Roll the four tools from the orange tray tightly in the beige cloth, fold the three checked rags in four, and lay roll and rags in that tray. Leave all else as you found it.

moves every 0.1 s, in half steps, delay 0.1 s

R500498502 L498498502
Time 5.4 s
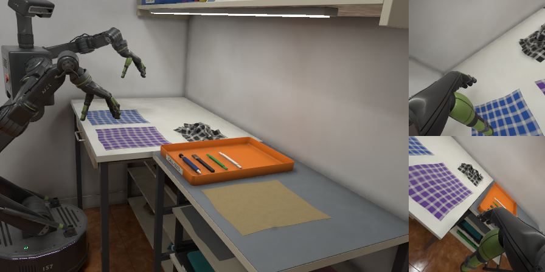C518 R411583554500600500582500557096t515488623i521606624m504606625r487607622l472604602e342588537 L414567705500600499418500443096t515512623i521394624m504394625r487393622l472396602e339536744

B500498500
L500498502 B498494499
B497489498
B495482497
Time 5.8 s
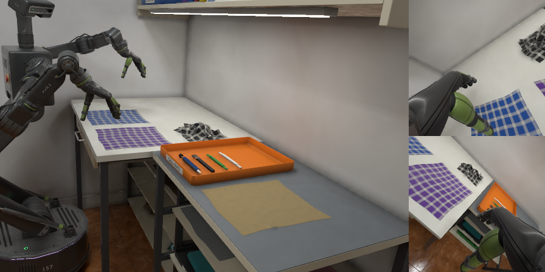C518 R411583553500600499583501557096t515488623i521606624m504606625r487607622l472604602e343588536 L414567704500600499418499443096t515512623i521394624m504394625r487393622l472396602e339536743

B493476496
B492471495
B491466494
B489461494
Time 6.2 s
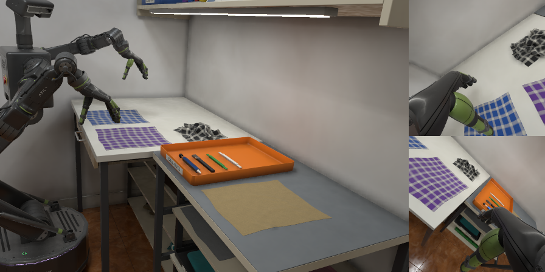C518 R414583538500600500583501555096t515488623i521606624m504606625r487607622l472604602e345588522 L420567689500600499417500444096t515512623i521394624m504394625r487393622l472396602e345536729

B488457493
B487453492
B486449491
B485446491
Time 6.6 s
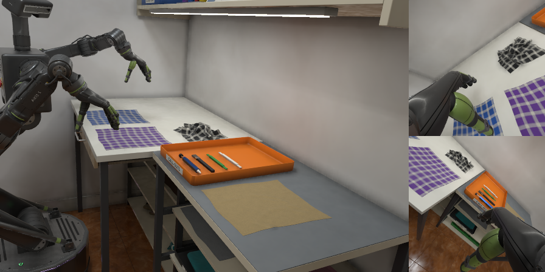C518 R418583519500600500584501554096t515488623i521606624m504606625r487607622l472604602e348588507 L426567670500600499416500446096t515512623i521394624m504394625r487393622l472396602e352536714

B484443491
B483441490
B483439490
B483439490
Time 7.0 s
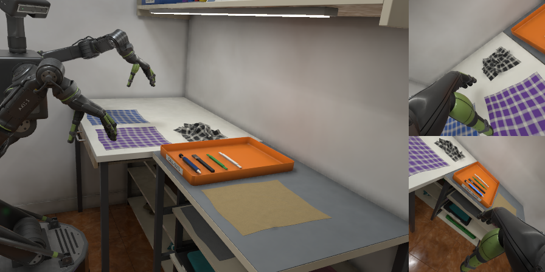C518 R422583491500600500586501551096t515488623i521606624m504606625r487607622l472604602e352588482 L435567642500600499414500448096t515512623i521394624m504394625r487393622l472396602e361536689

B483439490
B483439489
B483439490
B483441490
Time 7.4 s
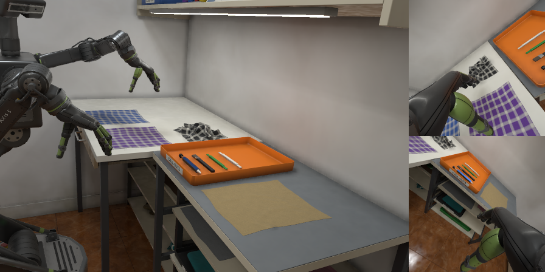C518 R427583457500600500588501548096t515488623i521606624m504606625r487607622l472604602e357588447 L445567608500600499413500451096t515512623i521394624m504394625r487393622l472396602e374536654

B484443491
B485445491
R497496503 B485448491
B486452491
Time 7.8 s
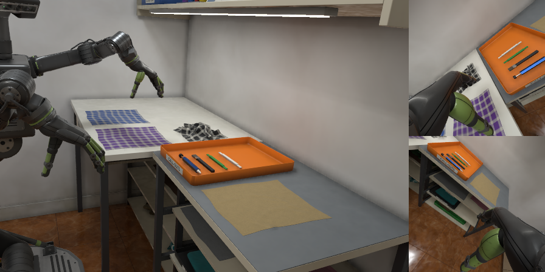C518 R429583430500600500589501546096t515488623i521606624m504606625r487607622l472604602e359588422 L451567580500600499411500454096t515512623i521394624m504394625r487393622l472396602e382536628

B487456492
B489460494
B490464495
L499500504 B492469495
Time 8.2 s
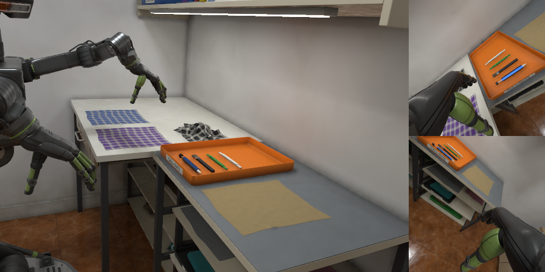C518 R430583412500600500590500544096t515488623i521606624m504606625r487607622l472604602e360588408 L455566562500600499411500455096t515512623i521394624m504394625r487393622l472396602e386536613

B493475495
B495481497
B496486498
B498492499
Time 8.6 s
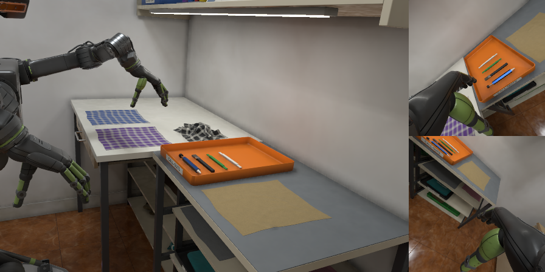C518 R431583401500600500590500543096t515488623i521606624m504606625r487607622l472604602e360588396 L457567550500600499410500456096t515512623i521394624m504394625r487393622l472396602e389536601

B500496499
B504494500
B509487500
B515479499
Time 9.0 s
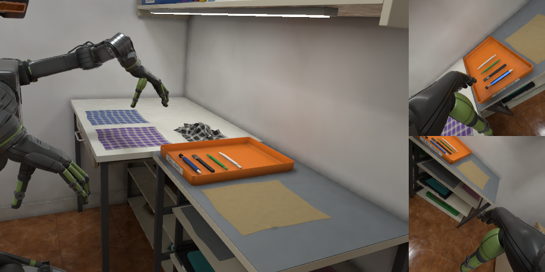C518 R433582399500600499590500543096t515488623i521606624m504606625r487607622l472604602e363588392 L459566548500600499410500456096t515512623i521394624m504394625r487393622l472396602e393536597

B520470498
B525463498
B528456499
B532452499
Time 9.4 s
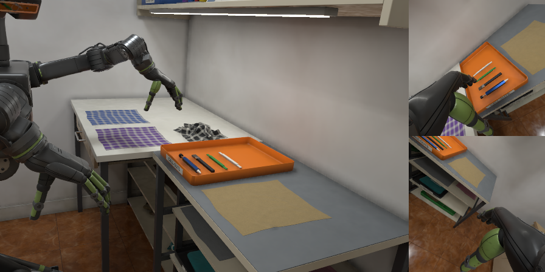C518 R449583388500600500591500542096t515488623i521606624m504606625r487607622l472604602e378588383 L476567537500600499410500457096t515512623i521394624m504394625r487393622l472396602e409536587

B534448498
B537445498
B538442498
B538442498
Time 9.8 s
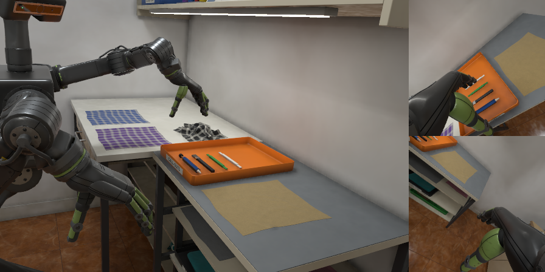C518 R469583375500600500591500542096t515488623i521606624m504606625r487607622l472604602e395588372 L497567524500600499410500457096t515512623i521394624m504394625r487393622l472396602e427536576

B538443498
B538444498
B536446498
B533450498
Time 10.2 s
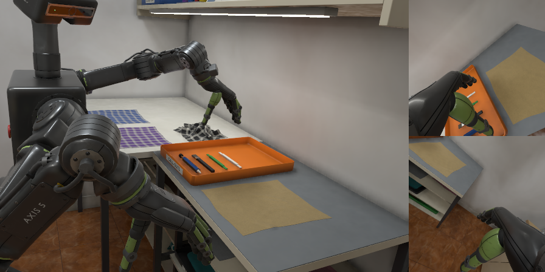C518 R497583357499600500591501541096t515488623i521606624m504606625r487607622l472604602e426588353 L526567506500600499409500458096t515512623i521394624m504394625r487393622l472396602e459536557

B529456499
B525462499
B521467499
B517475499
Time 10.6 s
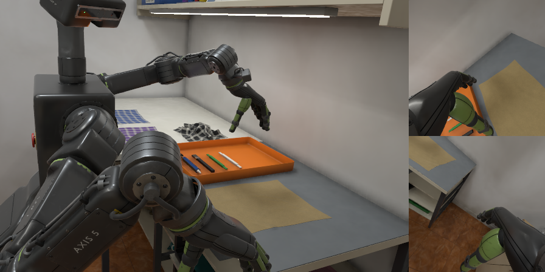C518 R512583347499600500591501541096t515488623i521606624m504606625r487607622l472604602e440588344 L542567495500600499409499458096t515512623i521394624m504394625r487393622l472396602e473536548

B512483499
B506491499
hold
hold
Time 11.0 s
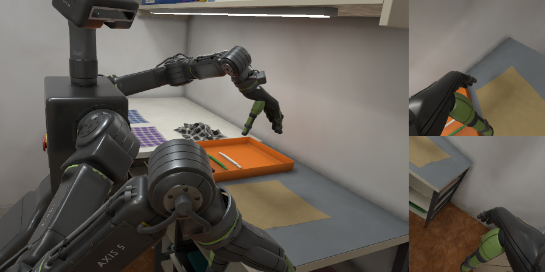C518 R519583342499600500591501541096t515488623i521606624m504606625r487607622l472604602e448588338 L549567491500600499409499459096t515512623i521394624m504394625r487393622l472396602e481536543

hold
hold
hold
hold
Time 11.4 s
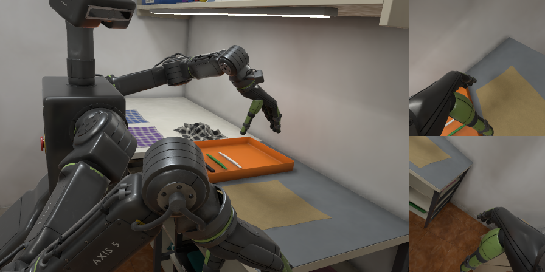C518 R518583342500600500591500541096t515488623i521606624m504606625r487607622l472604602e447588338 L548567491500600499409500459096t515512623i521394624m504394625r487393622l472396602e481536543

hold
hold
hold
R500496502
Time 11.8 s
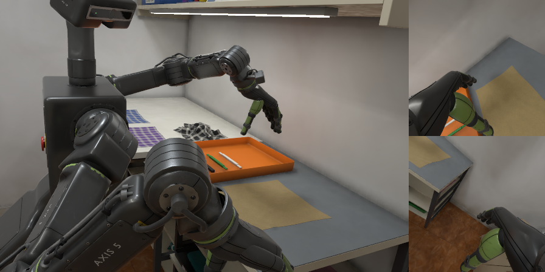C518 R518583343500600500591500541096t515488623i521606624m504606625r487607622l472604602e448588338 L548567491500600499409500459096t515512623i521394624m504394625r487393622l472396602e482536543

R500490500e500492500 L500500500e502496498
R500484502e500486500 Le502494498
R500480502e500480500 L500500502e502490500
R498476502e500476500 Le503490503
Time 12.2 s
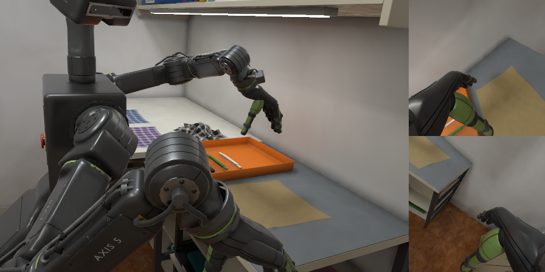C518 R518581342500600500591500541096t515488623i521606624m504606625r487607622l472604602e448586338 L548567491500600499409500459096t515512623i521394624m504394625r487393622l472396602e482535543

R498468502e500472500 Le503488503
R500466502e500468500 L498502502e503486503
R500462502e500464500 Le503482503
R500460502e500460500 Le503482503
